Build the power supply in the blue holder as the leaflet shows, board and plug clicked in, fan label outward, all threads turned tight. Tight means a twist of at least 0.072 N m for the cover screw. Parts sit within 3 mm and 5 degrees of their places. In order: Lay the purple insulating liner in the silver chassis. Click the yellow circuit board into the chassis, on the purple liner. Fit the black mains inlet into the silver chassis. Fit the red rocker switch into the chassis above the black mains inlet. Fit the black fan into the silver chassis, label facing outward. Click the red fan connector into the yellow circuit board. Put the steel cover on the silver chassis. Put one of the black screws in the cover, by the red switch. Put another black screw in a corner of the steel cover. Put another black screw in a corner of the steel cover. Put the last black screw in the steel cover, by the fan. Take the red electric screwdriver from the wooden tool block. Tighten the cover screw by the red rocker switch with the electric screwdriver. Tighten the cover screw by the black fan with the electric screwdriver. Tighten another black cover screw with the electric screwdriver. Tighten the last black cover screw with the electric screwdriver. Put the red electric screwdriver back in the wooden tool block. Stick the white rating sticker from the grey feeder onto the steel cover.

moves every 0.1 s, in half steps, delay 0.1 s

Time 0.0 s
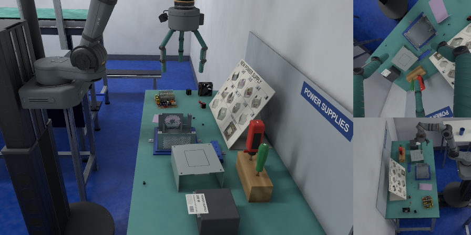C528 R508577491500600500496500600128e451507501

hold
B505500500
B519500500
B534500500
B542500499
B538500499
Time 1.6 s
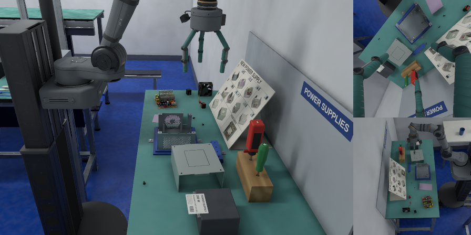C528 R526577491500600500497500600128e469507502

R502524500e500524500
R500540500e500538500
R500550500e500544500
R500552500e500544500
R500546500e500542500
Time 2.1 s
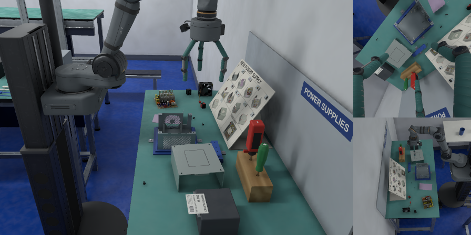C528 R527586491500600500496500600128e469514502

R500542500e500540500
R500532500e500540500
R500518500e500532500
R500504500
hold
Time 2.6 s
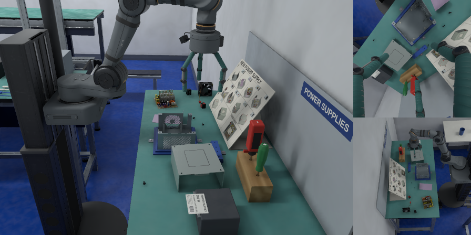C528 R527595491500600500497500600128e469524502

hold
hold
R497508512500508500460
R495518527500518500460
R492530543500530500460
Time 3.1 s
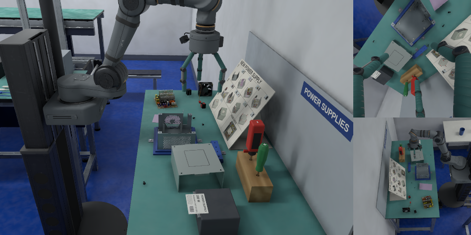C528 R526596493500600501501499600127e469524502

R490540555500540500460
R487550572500550500460
R484558584500558500460
R483564590500564500460
R483564592500566500460
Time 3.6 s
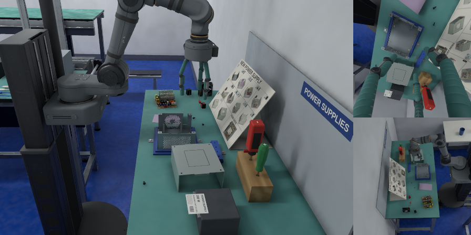C528 R523609511500600500543500590085e466523512

R483564592500566500460
R481564592500566498461
R481564592500566498500
R481564592500566500500
R483564588500566500500
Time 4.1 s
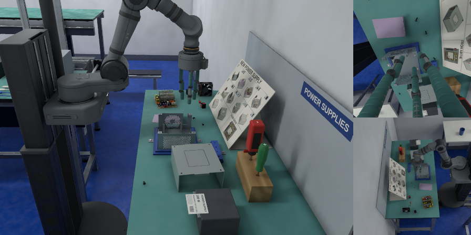C528 R518626535500600500587500549040e467524528

R484566584500562498500
R487562574502554498500
R488558562502544498500
R491548545500534500500
R494538535500526500500
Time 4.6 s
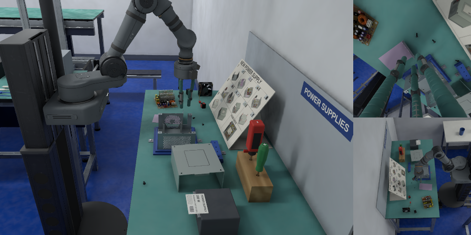C528 R514643555500600500600500502033e473528543

R496526522502518498500
R497516512502510498500
R500506504
R500502502
R500500502500500500500
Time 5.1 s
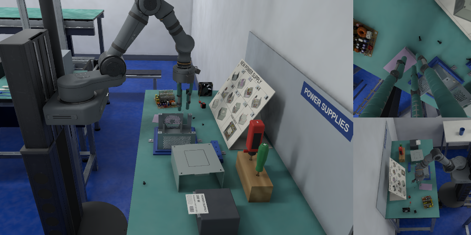C528 R514648559500600500599500490033e476531548

hold
hold
hold
R500512496
R498522496500500502493
R498532496
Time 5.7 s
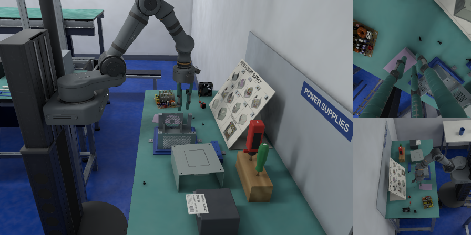C528 R514649559500600500600500490033e476531548

R500538498
R500538498
R500534500
R500524500
R500514500
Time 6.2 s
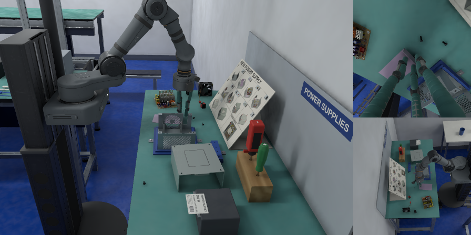C528 R513658559499600500600501490026e482536550

R500506500
hold
hold
R500500500500500500474
hold
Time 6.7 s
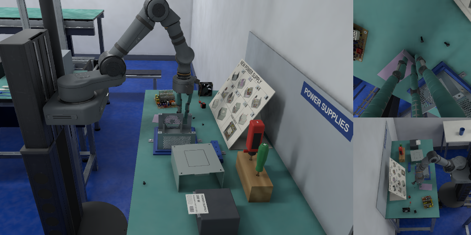C528 R513660559499600500599501490026e484537550

hold
hold
hold
hold
hold
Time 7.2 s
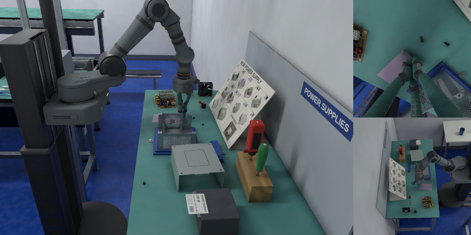C528 R513660559499600500599501490005e484537550

hold
hold
hold
R500484498
R500466496
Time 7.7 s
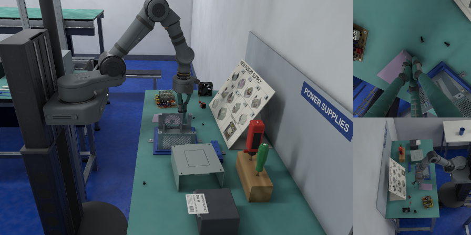C528 R513660559499600500599501490004e484537550

R501446488
R504428479500498500500
R509412467
R511404451498496500500
R515416428498494502500
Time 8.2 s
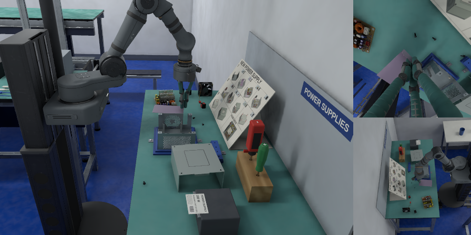C528 R515642553501600500600499491004e474529544

R519438408500492502500
R523468391500492502500
R524494385500490502500
R523520389498490500500
R520540399498492500500
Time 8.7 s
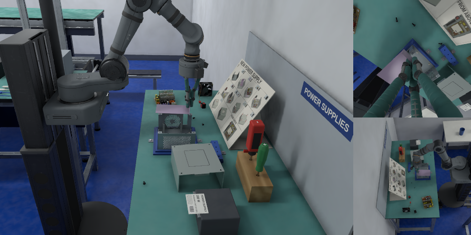C528 R520631527499600501600501499004e471525528

R513560428498494500500
R510574457
R506572477
R503556488500500498500
R499538492
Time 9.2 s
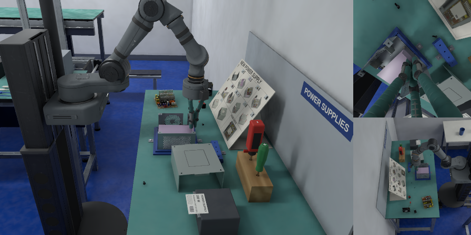C528 R523648513499600500600501503004e483531518

R500522496
R500510498
R500502500500498500500
hold
hold
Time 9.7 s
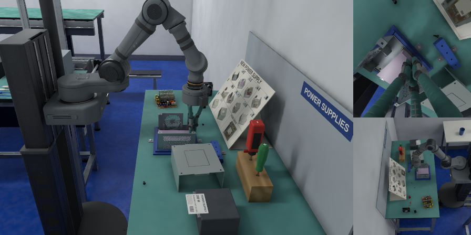C528 R523652512500600500600500503004e486534517

hold
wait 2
R502510502499500494500
R502520500501500490500
R500520500
R498514498500502498500
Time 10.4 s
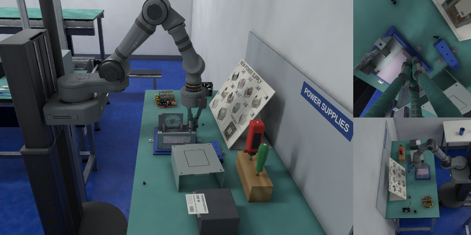C528 R523655512504600500600496504004e486534517

R496510498
R496506500500500502500
R500506500500500504500
R502508500499500506514
hold
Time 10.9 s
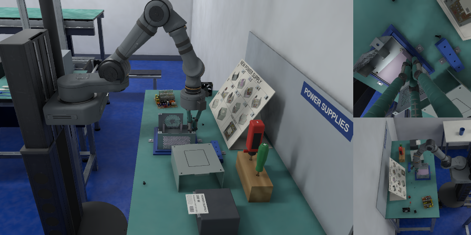C528 R523657511502600500600498503004e488535517

hold
hold
hold
hold
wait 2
R500486500
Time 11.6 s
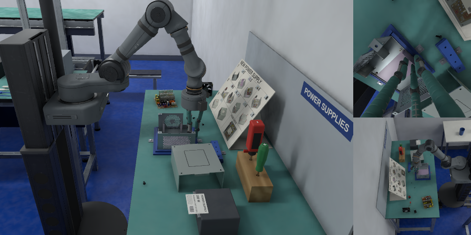C528 R523658512501600500600499503020e489536517

R500468500
R500444500
R498428504500498500519
R491424531500492500500
R484432562500488502500
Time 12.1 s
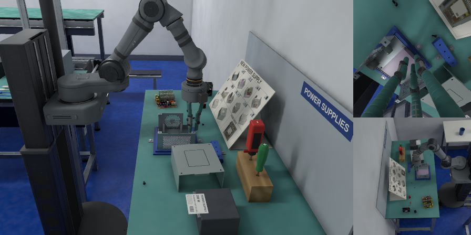C528 R523647512501600500600499503021e482531518

R475456593500482502500
R471480610500476502500
R468496616500474502500
R466502618500476502500
R468504616500476500500
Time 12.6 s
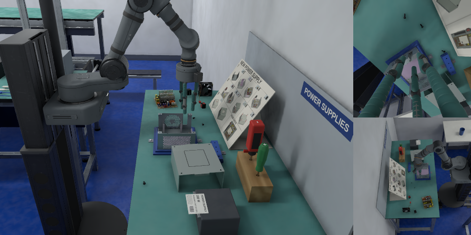C528 R516637535501600500598499521039e471526532

R468506616500476500500
R467508614502476502500
R467508614502476502500
R467510614502474500500
R469508614502476500500
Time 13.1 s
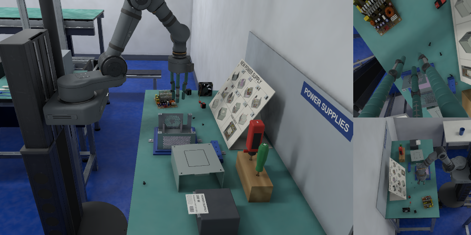C528 R507639566500600499591500542039e466526549

R467508614500476500500
R469508612500476500500
R472508601502478502500
R477508587502482502500
R479506570502486500500
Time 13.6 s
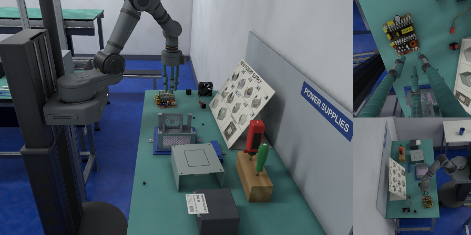C528 R499641596500600499579501561039e464531567

R484504556502488500500
R490502537502492500500
R494502523502494500500
hold
hold
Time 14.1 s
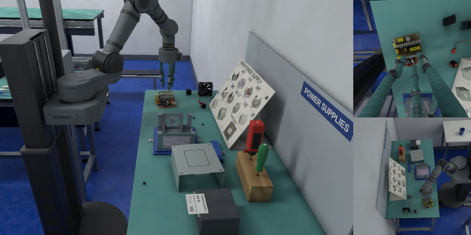C528 R495642609500600499573501569039e462534575

R500500500
hold
hold
R500512498
R500524496500502500497
R500534496
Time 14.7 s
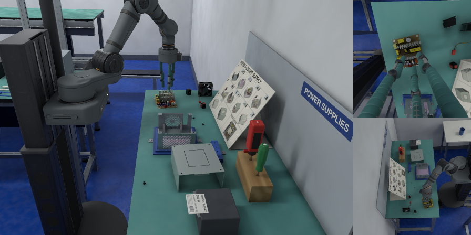C528 R495643609500600500572500569039e463534575

R500540498
R498540498
R500536500
R500526500
R500516500
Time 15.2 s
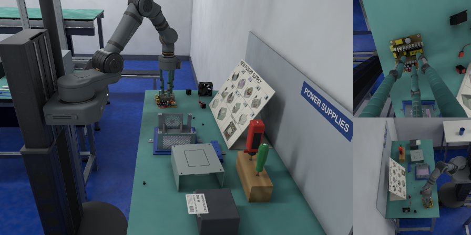C528 R495653609500600500573500568036e466538579

hold
R500502500
hold
R500500500500500500476
hold
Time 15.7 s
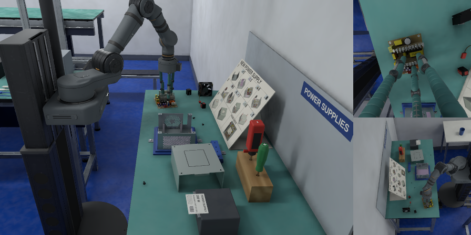C528 R495655609500600500573500568036e467539580

hold
hold
hold
hold
hold
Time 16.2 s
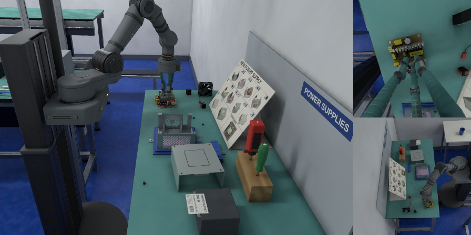C528 R495655609500600500573500568021e467539580

hold
hold
hold
R500486500
R501470494500504498500
R504454476500512498500
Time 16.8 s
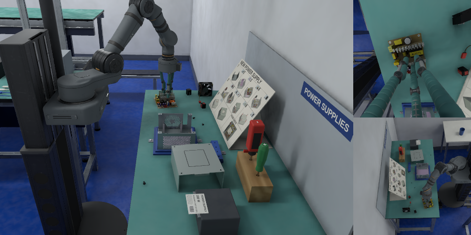C528 R495654609500600500573500568020e466538579

R503446451500524500500
R508446425500536502500
R510450404500546502500
R512452396500552500500
R511450394498554500500
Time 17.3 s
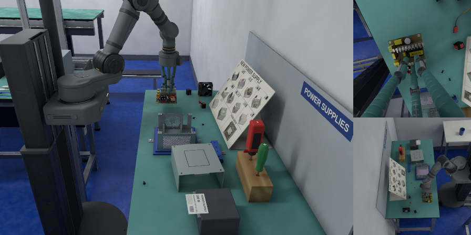C528 R496641594500600500588499547020e462529566

R511450394498554502500
R511452392498552502500
R513456390498554500500
R513460388498556500500
R513472388500556500500
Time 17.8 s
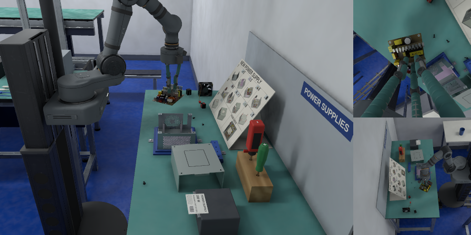C528 R500629566500600500600500500020e455522547

R514486386500556500500
R514494382498558500500
R512498382498558502500
R512498382498558500500
R514500384498558500500
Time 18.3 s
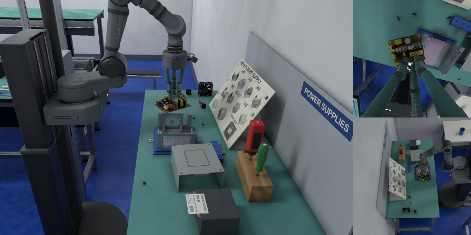C528 R503625535500600500586500449020e453521533

R513512388498556500500
R512530402498550500500
R507552435498532498500
R503568472500514498500
R499568494
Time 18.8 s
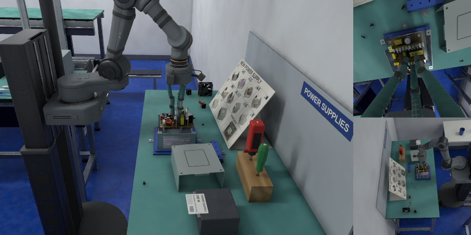C528 R506632509499600500554500416020e462522522

R500554502
R500536502
R500520502
R498508502
hold
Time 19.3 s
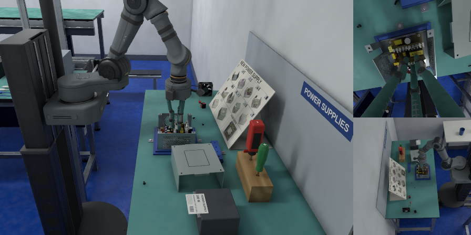C528 R506645508500600500553500415020e471526519

hold
hold
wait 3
R500506500
R498516500498502500500
R498518500
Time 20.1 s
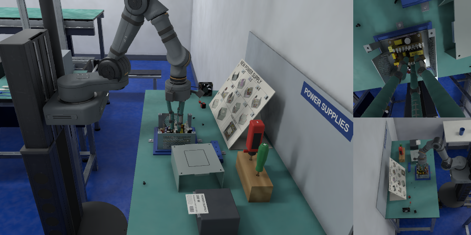C528 R506647508500600500553500415020e471526519

R500512502500500500500
R500508500
R500510498
R500512500
R500512500
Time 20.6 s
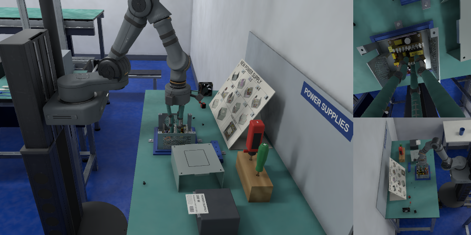C528 R506651508500600500552500415020e475528518

R500514500
R500520500
R500524502
R500526502
R500526502
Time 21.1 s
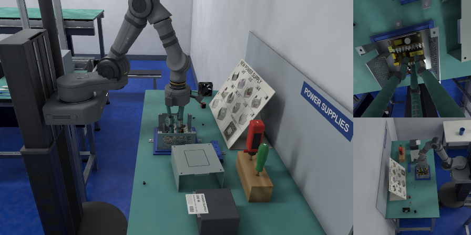C528 R506651508500600500552500415020e476529518

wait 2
R500520502
R500514502
R500506502
R500500502
R500494502
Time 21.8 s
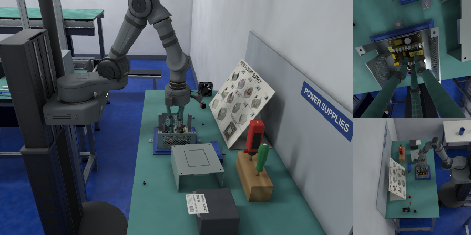C528 R506651508500600500552500415020e475529518

R500490502
hold
hold
hold
hold
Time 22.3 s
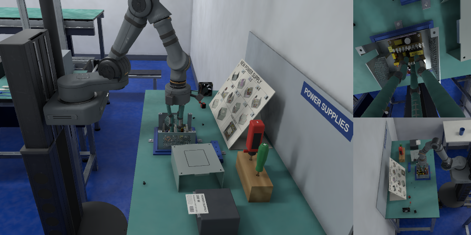C528 R506650508500600499552499415020e474528519

hold
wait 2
R500500500
R500504500500500500518
R500504500
hold
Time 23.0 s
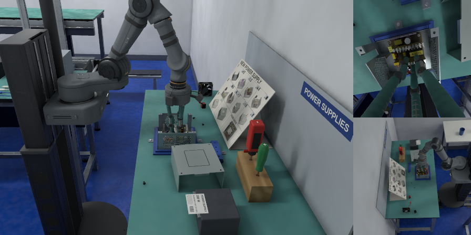C528 R506651508500600499552500415020e475528518

R500500500500500500500
hold
hold
hold
hold
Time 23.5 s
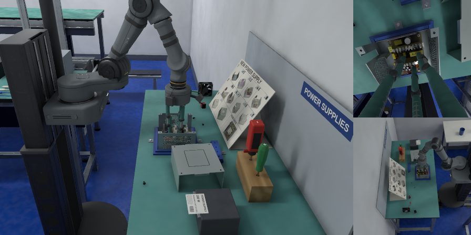C528 R506651508500600499552500415038e475529518

R498486500
R500466500
R500444504500498500500
R502432516500490500509
R507444552500470500500
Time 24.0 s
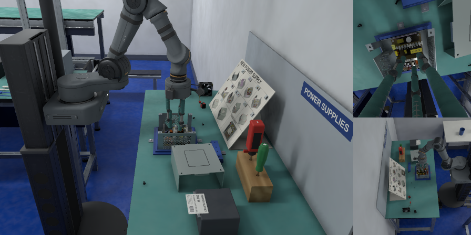C528 R506642508500600499553499416038e470526520

R515468587502448500500
R517490611502434498500
R518500617502430498500
R516504617502430498500
R518506617502430498500
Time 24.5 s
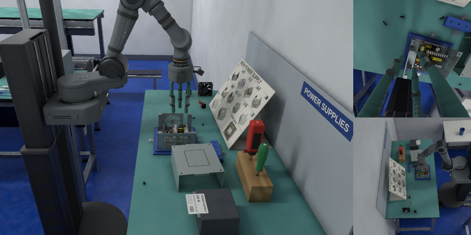C528 R510636533501600500589499454047e464524532

R520510615502430496500
R518512617502430496500
R518514615502430496500
R518516615502430496500
R518518617502430496500
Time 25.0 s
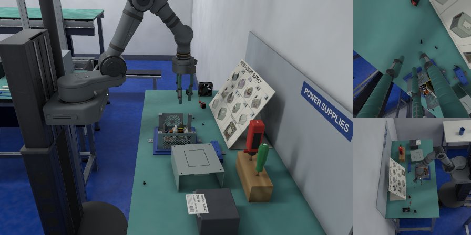C528 R514639564503600502598497517047e469527546

R518518617502432496500
R518518615501432494500
R518518615501430494500
R518516615501430494500
R520516617499430494500
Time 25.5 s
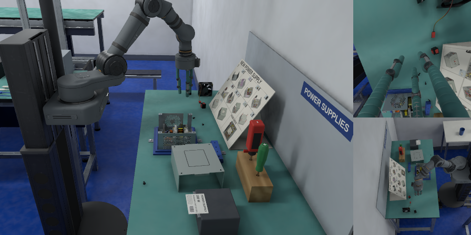C528 R519644595505600504568494573047e475535563

R520516615499432494500
R518518615499432494500
R519516605501436494500
R517514593501444494500
R515510573501456494500
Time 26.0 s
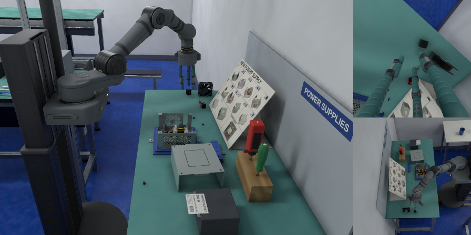C528 R523648625506600506513493599047e479551581

R510508559502466496500
R508504539502476496500
R506504523500486498500
R505500512
R502500504502498500500
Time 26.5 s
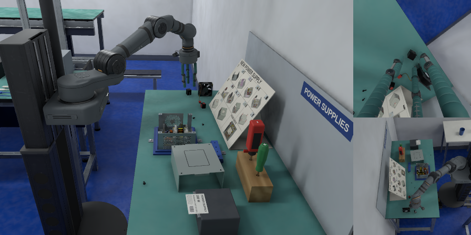C528 R525649636507599507488494599047e481562589

R500500500
hold
hold
hold
R502512500
R502524498498498500500
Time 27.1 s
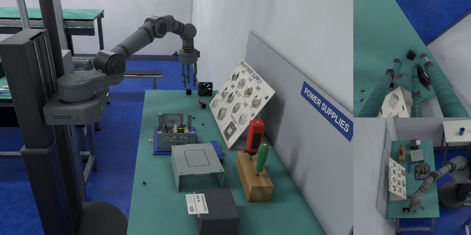C528 R525649637507599508488493599047e481562589

R502534498
R502536502
R500528502
R500518500
R500508500
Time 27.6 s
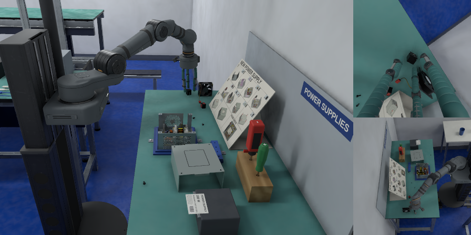C528 R526657637507600507487494599047e482567590

hold
hold
R500500500500500500473
hold
hold
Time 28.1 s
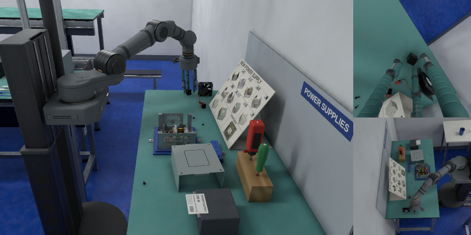C528 R526658637507599507487494599044e482567590

hold
hold
hold
hold
hold
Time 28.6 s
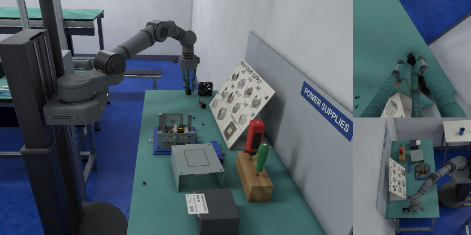C528 R526658637507599507487494599028e482567590

R500500500500500500490
hold
hold
hold
hold
R502486498
